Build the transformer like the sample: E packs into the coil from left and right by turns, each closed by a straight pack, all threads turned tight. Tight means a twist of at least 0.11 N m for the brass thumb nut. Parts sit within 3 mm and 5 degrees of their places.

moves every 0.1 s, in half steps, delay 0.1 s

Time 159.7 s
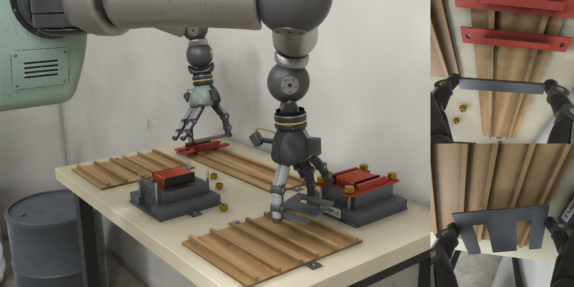C516 R531599498506600499548498588113t500433646i523600631m500564648r477602629e522501432 L491600636508599485583501556113t500567646i523398630m500436647r477398630e415499643

R450494530498418496500 L456488439
R449498529499418497500 L453496435
R449498529499418497500 L453496432
R450498527499418497500e509498527 L452498434e478496509
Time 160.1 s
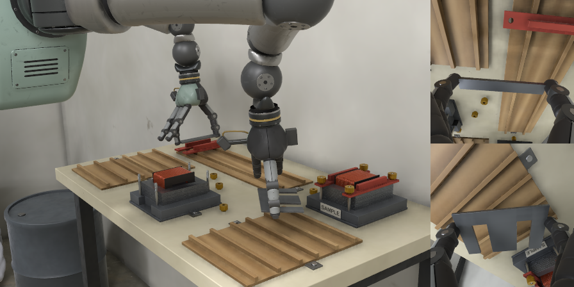C516 R521599505507600503488498599113t500433646i523600631m500564648r477602629e524501436 L481598623509599485583501556113t500567646i523398630m500436647r477398630e407498646

R451496528500418496500e508496524 L453500435
R451496528500418496500e511498524 L453500435
R450498527502416497500e509498522 L452500434
R450498527502416497500 L453498435
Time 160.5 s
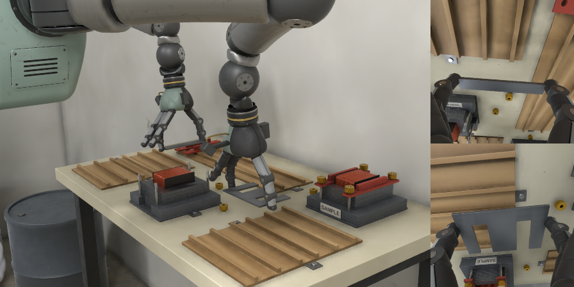C516 R511599512506599508432499573113t500433646i523600631m500564648r477602629e526500441 L471598609509599485583501556113t500567646i523398630m500436647r477398630e403498648

R451496528502418497500 L453498435500502500500
R451496528504418498500 L452498434
R451498528504418498500 L453498435
R451498528504416498500e508496533 L453498432
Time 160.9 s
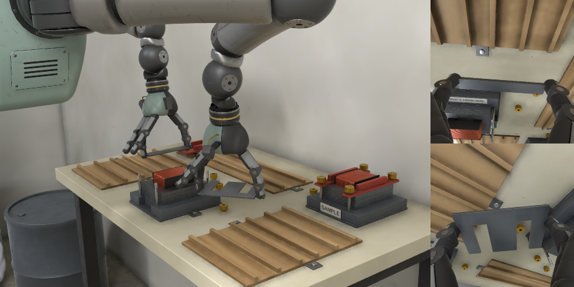C516 R501599518501599513402499520113t500433646i523600631m500564648r477602629e527501447 L461598595509599485583501555113t500567646i523398630m500436647r477398630e402500648

R453498530503416499500 L453500435
R452498531503418499500 L458502438
R452500531503422499500 L467504444e526504493
R459504531503440499500 L484504457
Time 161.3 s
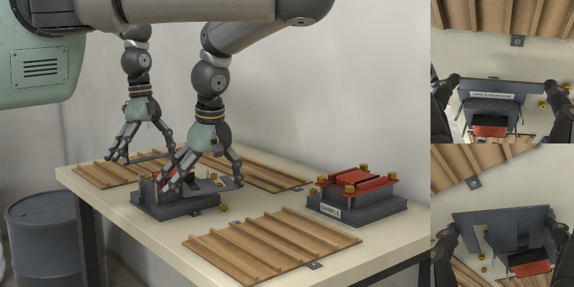C516 R490599525493599513409499459113t500433646i523600631m500564648r477602629e529501456 L453599581509599485583501555113t500567646i523398630m500436647r477398630e405501647

R470506526502466501500 L500506474
R483504515502486501500 L504504486
hold
R498496499
